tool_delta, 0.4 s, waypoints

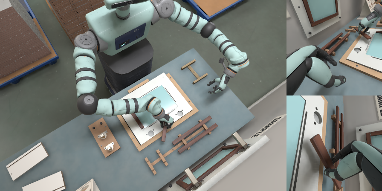R 125 972 172, -8 90 -42, 98 0 -19, 8, tips 13 24 105, 13 52 105, 6 37 53. L 374 918 379, -59 81 1, 2 0 100, 18, tips 13 -18 104, 13 -61 105, 5 -37 62. Base. Camera 1027, 0 94 34, 100 0 0

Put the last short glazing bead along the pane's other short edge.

R599501452479500455492t501514496i502486495m500500500 L500500500500500500501t500500500i500500500m500500500 B500500500
